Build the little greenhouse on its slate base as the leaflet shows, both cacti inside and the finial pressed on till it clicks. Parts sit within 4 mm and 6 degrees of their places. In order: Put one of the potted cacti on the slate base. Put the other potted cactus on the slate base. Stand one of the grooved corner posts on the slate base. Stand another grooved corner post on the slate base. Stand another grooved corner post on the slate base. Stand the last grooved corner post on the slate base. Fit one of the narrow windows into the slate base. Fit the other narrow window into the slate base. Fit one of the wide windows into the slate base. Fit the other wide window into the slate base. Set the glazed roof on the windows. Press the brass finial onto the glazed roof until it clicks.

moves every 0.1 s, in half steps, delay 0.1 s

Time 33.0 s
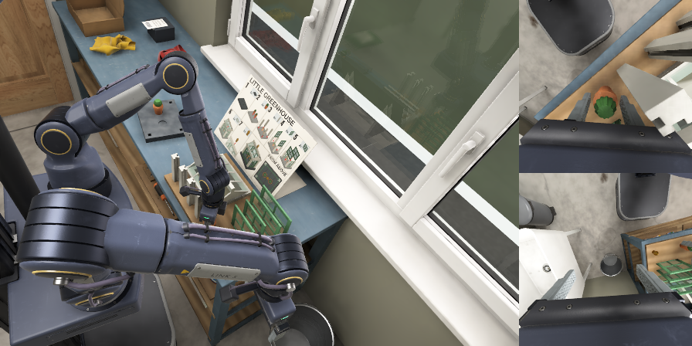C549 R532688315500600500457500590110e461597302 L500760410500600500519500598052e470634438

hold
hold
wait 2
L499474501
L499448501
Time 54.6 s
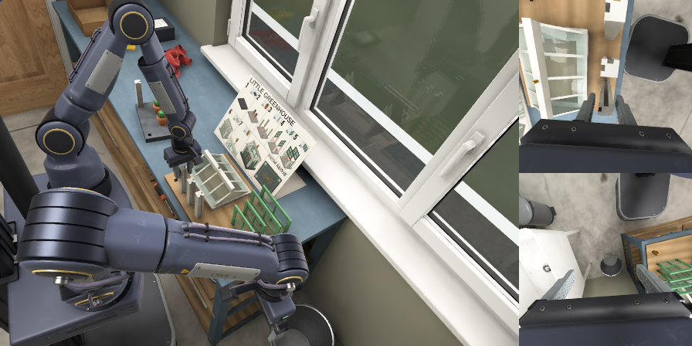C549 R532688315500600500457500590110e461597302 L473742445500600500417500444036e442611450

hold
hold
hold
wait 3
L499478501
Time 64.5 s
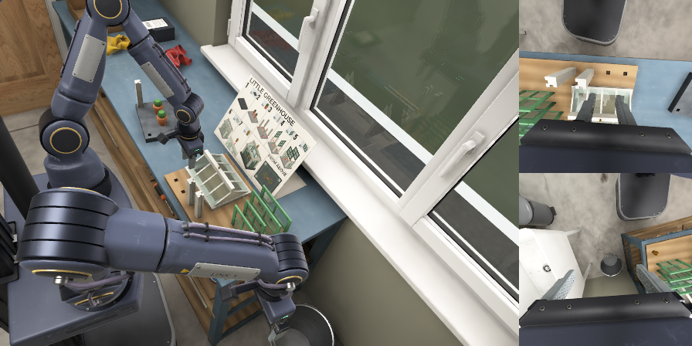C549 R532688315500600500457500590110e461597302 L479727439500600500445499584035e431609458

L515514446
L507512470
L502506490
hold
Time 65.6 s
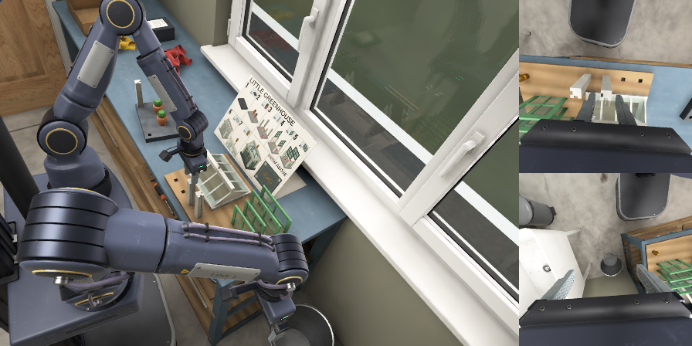C549 R532688315500600500457500590110e461597302 L481730432500600500445500583035e437610455

hold
L497522500
L499544501500498500500e535524507
L499554501
L499550501
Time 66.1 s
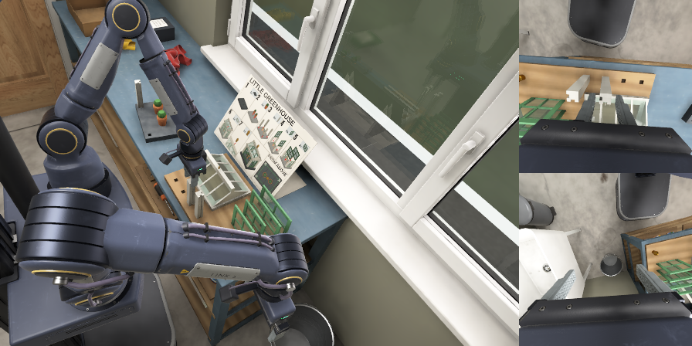C549 R532688315500600500457500590110e461597302 L481736432500600500444500583035e443614455

L497528500
L499506499
hold
L497498500499500499475
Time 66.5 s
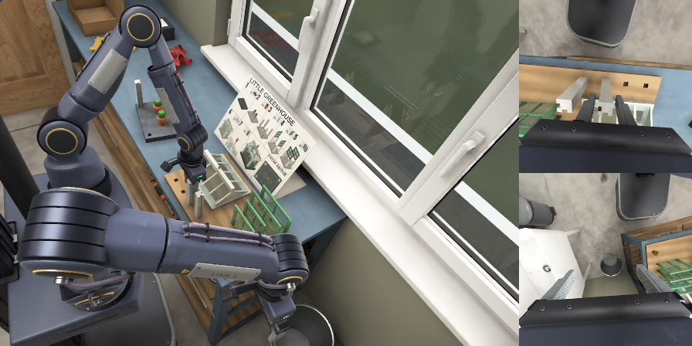C549 R532688315500600500457500590110e461597302 L481741432500600500444500583035e446616455

hold
hold
hold
hold
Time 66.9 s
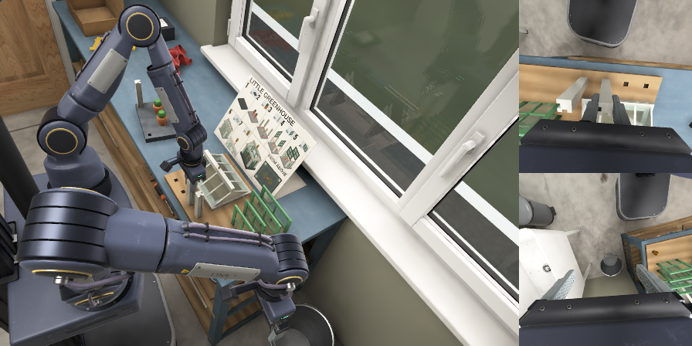C549 R532688315500600500457500590110e461597302 L481741432500600500444500583022e446616455

hold
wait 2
L497480500
L497458503500496500500
L491440508500482500500
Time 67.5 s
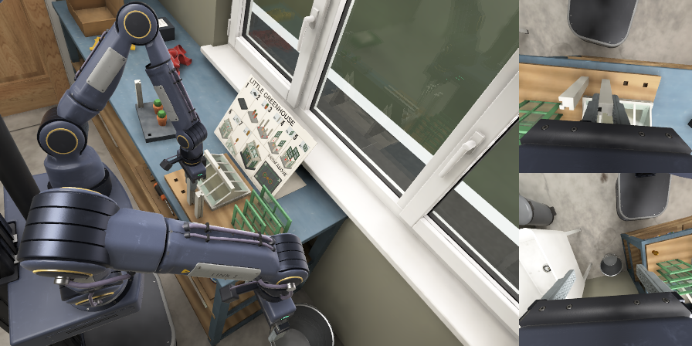C549 R532688315500600500457500590110e461597302 L481737432500600500443500582021e442614455

L484432521500470500500
L471442539500466500500
L460462556500464500500
L450482572499464501500
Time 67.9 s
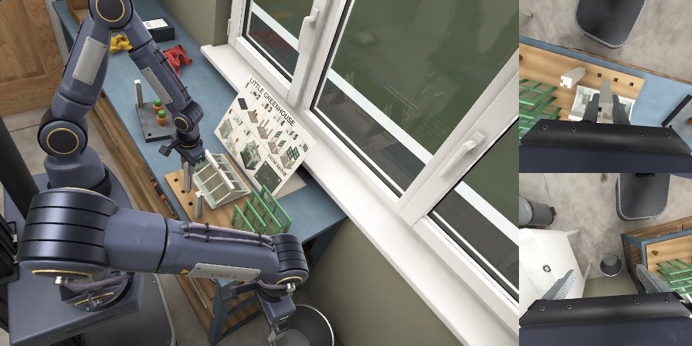C549 R532688315500600500457500590110e461597302 L475725440501600500425501566021e427606456

L444492583500464503500
L441496586501464501500
L442498587501464499500
L442498587500464500500
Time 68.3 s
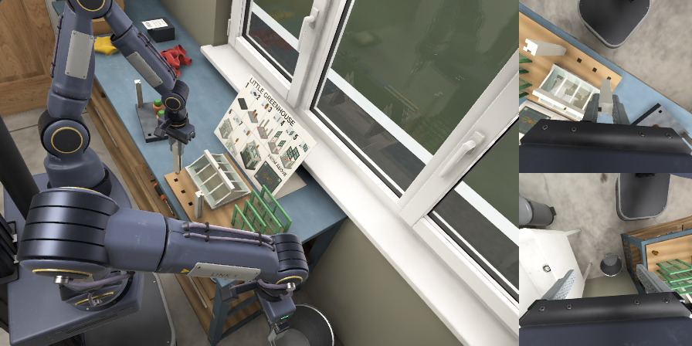C549 R532688315500600500457500590110e461597302 L463724459501600500409501542021e414604458

L441498586501464501500
L441496586501464501500
L440496587500464500500
L441498586500466500500
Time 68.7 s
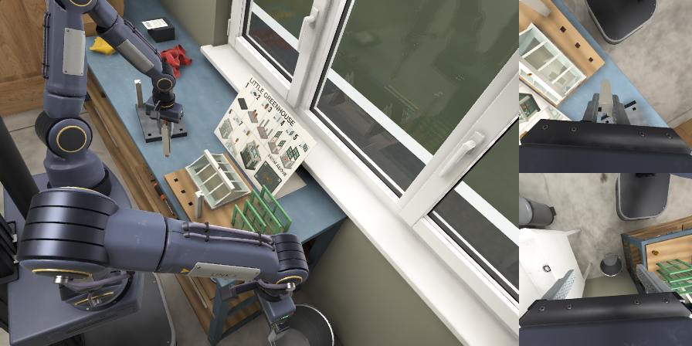C549 R532688315500600500457500590110e461597302 L451724478500600499401500516021e406603459

L441498586501464501500
L442496587501464501500
L442498587501464499500e481512518
L441500586500464500500
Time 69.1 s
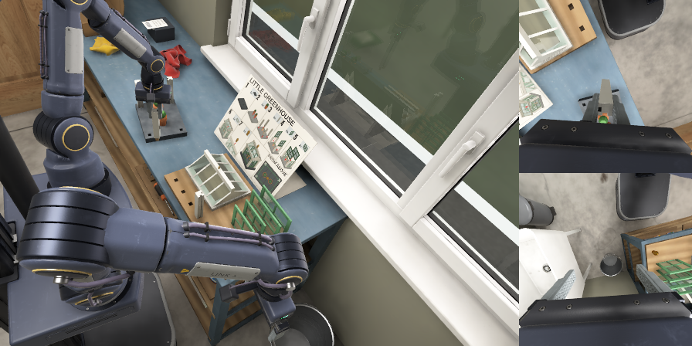C549 R532688315500600500457500590110e461597302 L438724497500600499401500489021e402605462

L445506579500464500500
L461526555501466501500
L474544534501470501500
L489546514501482499500
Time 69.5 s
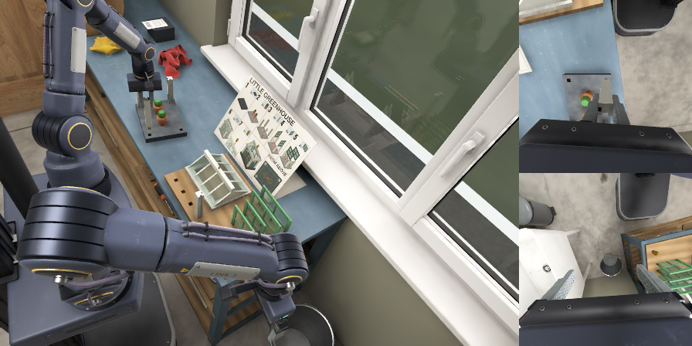C549 R532688315500600500457500590110e461597302 L429729510500600499407499464021e403610469

L497540503501494499500
L497522497
L499504499
L499498499
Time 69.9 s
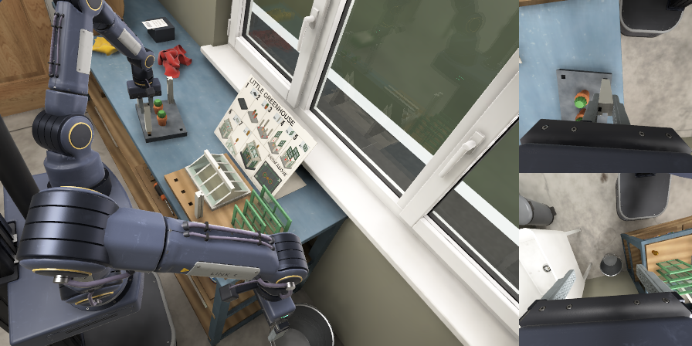C549 R532688315500600500457500590110e461597302 L429735511500600500408500461021e405613472

hold
hold
hold
L500498497
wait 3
L499500499
L499506499
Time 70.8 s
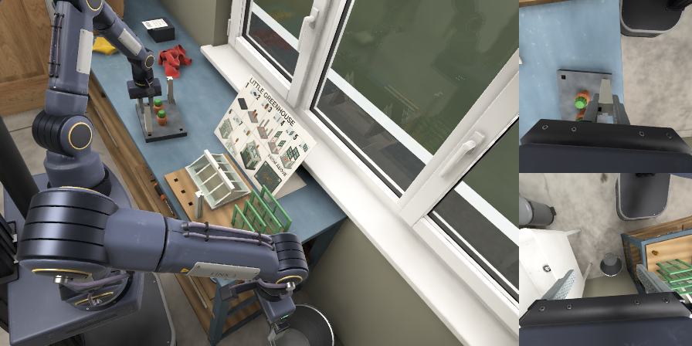C549 R532688315500600500457500590110e461597302 L429735511500600500408500461021e405613472

L497508500
L499508501
L500510500
L499510499
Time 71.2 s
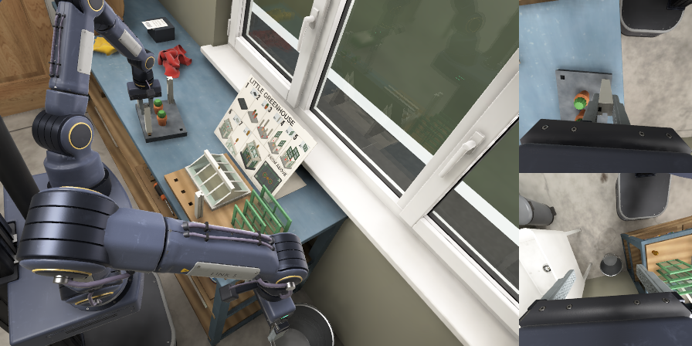C549 R532688315500600500457500590110e461597302 L429737511500600499408500461021e406614473

L499508499
L499508499
L499508499
L499508499
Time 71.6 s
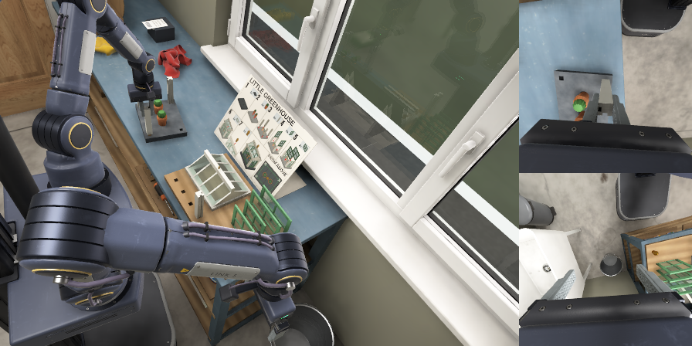C549 R532688315500600500457500590110e461597302 L429739511500600499408500461021e407615475

L499510499
L499510499
L499506499
hold
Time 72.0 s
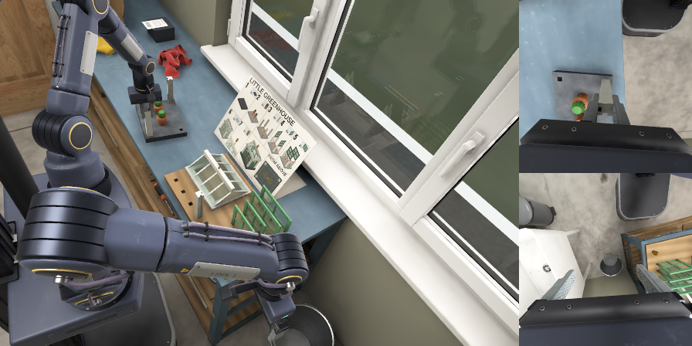C549 R532688315500600500457500590110e461597302 L429741511500600499408500461021e408616476

hold
L499500499500500500514
hold
hold
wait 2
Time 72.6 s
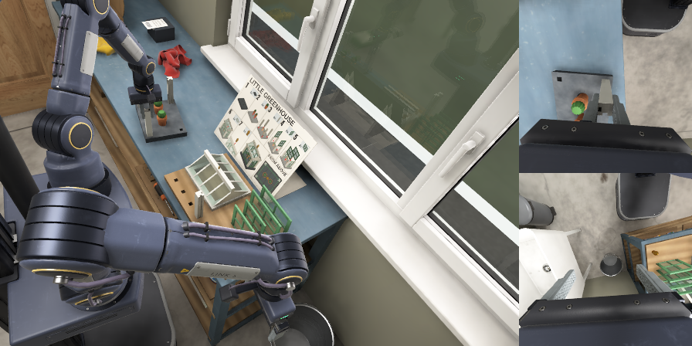C549 R532688315500600500457500590110e461597302 L429741511500600500408500461035e408616476

hold
L499488499
L499468499
L501442496
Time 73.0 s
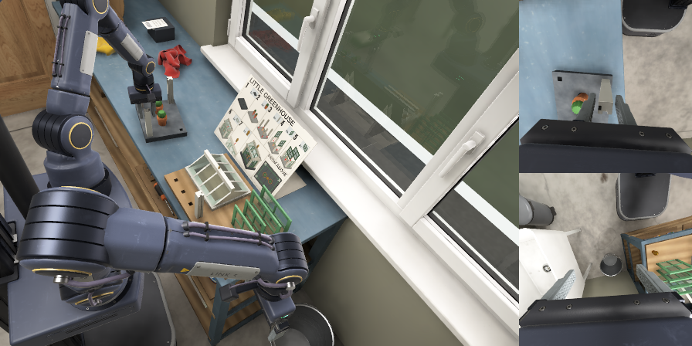C549 R532688315500600500457500590110e461597302 L429738511500600500408500461035e407614474

L504418490
L517426469500498500500
L538460438500496500500
L553486417500494500500
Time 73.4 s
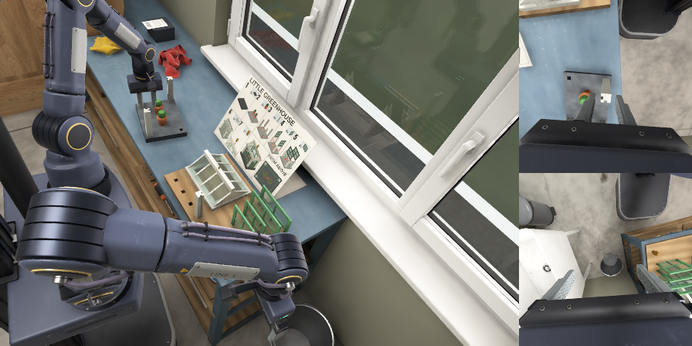C549 R532688315500600500457500590110e461597302 L434725504500600500408500460035e403606464

L559498409500494500500
L558502410500494500500
L555504410
L553504412499496499500e521496490
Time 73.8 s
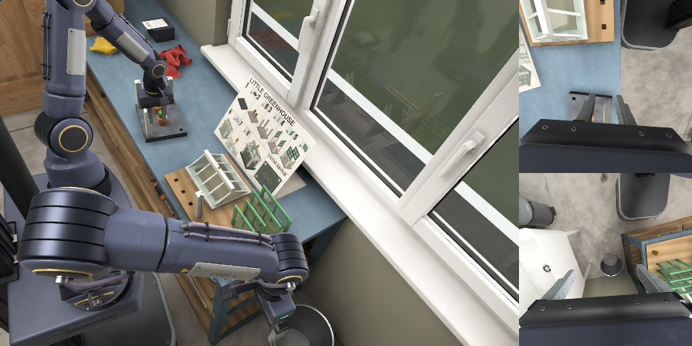C549 R532688315500600500457500590110e461597302 L446725485500600500410500456035e408603459

L558502410499494499500e526498492
L556502412500494500500
L558502410500494500500
L555502413499494499500
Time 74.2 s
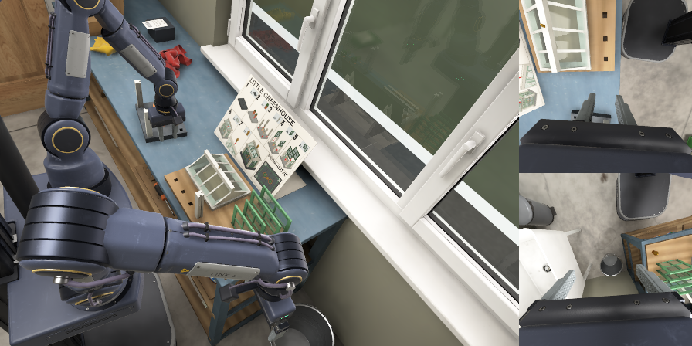C549 R532688315500600500457500590110e461597302 L459726465500600501412500453035e415603456

L555502413499494499500
L556502412499494499500
L556502412500494500500
L556502412500494500500
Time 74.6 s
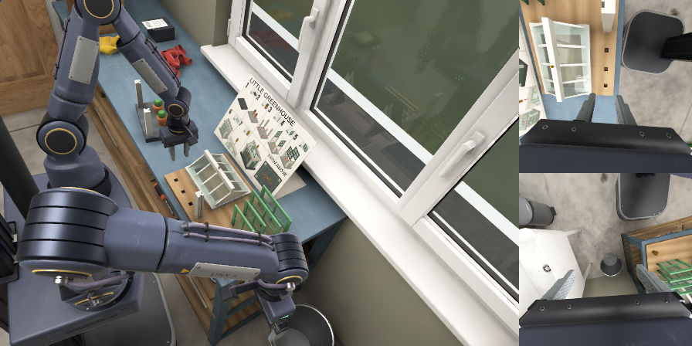C549 R532688315500600500457500590110e461597302 L472726446500600500414500449035e427603450

L556502412499496499500
L556502412499496499500e556512465
L555502416499494499500
L545506428
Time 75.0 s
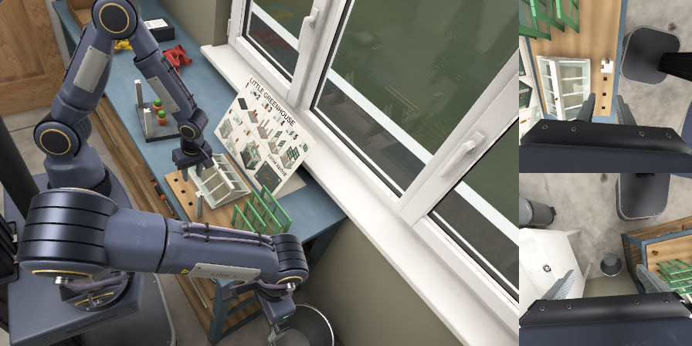C549 R532688315500600500457500590110e461597302 L485727426500600500416500445035e440606441

L530512451500498500500
L516512473
hold
hold
